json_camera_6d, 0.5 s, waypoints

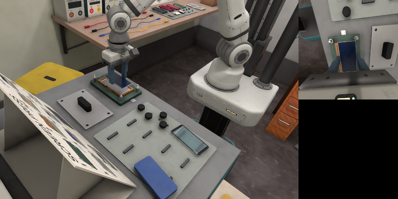R -120 -84 824, -10 77 63, -68 41 -61, 52. Camera 544, 11 -77 -63
{"arm": {"position": [-0.120, -0.084, 0.824], "rotation": [0.728, 0.491, -0.479, -0.678, 0.409, -0.611], "gripper": 0.052}}

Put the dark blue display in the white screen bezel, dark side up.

{"arm": {"position": [-0.133, -0.092, 0.848], "rotation": [0.737, 0.491, -0.464, -0.667, 0.415, -0.619], "gripper": 0.048}}
